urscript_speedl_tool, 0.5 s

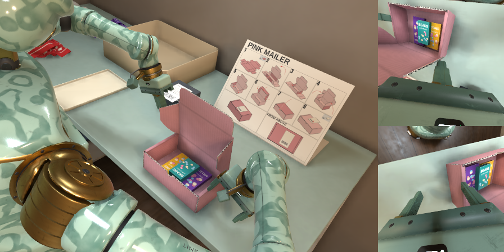R 163 672 527, -28 92 27, -67 -39 63, 94. L -19 586 791, 35 91 -23, -62 41 67, 0. Base. Camera 733, 6 62 78, 99 -10 0

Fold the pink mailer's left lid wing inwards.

speedl(in_tool([0.000, 0.000, 0.000, 0.00, 0.00, 0.00]), a=5) # right
rq_move(38) # right
speedl(in_tool([-0.001, -0.100, 0.046, -0.20, -0.53, 0.22]), a=5) # left
rq_move(255) # left
set_base([0.000, 0.000, 0.000])
